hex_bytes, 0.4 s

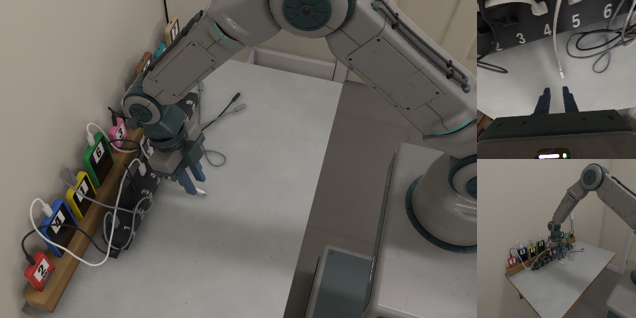R -91 822 533, 27 95 -14, 45 0 89, 24. Base. Camera 891, 0 81 58, 100 1 0

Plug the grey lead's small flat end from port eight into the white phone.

79D9C073575276D6C8BC9800800800
